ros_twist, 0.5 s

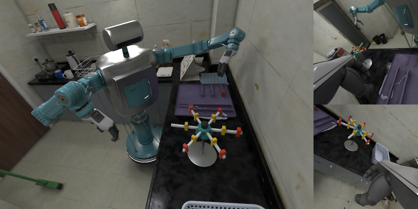R 490 -309 312, -24 -9 -97, 84 47 -26, 52, tips 15 14 124, 21 80 125, 4 80 125. L 493 433 297, 1 -3 -100, -30 95 -3, 21, tips 15 -29 124, 24 -65 125, 7 -66 125. Base. Camera 978 -307 766, -69 36 -62, 55 82 -14

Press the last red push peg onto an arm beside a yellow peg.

right_twist: {linear: {x: 0.000, y: 0.000, z: 0.000}, angular: {x: 0.00, y: 0.00, z: 0.00}}
right_gripper: {position: 0.052}
right_thumb: {thumb_x: 0.000, thumb_y: 0.000, thumb_z: 0.000}
right_index: {index_x: 0.000, index_y: 0.000, index_z: 0.000}
right_middle: {middle_x: 0.000, middle_y: 0.000, middle_z: 0.000}
left_twist: {linear: {x: -0.086, y: 0.207, z: -0.121}, angular: {x: 0.02, y: 0.01, z: 0.44}}
left_gripper: {position: 0.022}
left_thumb: {thumb_x: 0.000, thumb_y: 0.000, thumb_z: 0.000}
left_index: {index_x: 0.000, index_y: 0.000, index_z: 0.000}
left_middle: {middle_x: 0.000, middle_y: 0.000, middle_z: 0.000}
cmd_vel: {linear: {x: 0.000, y: 0.000}, angular: {z: 0.000}}
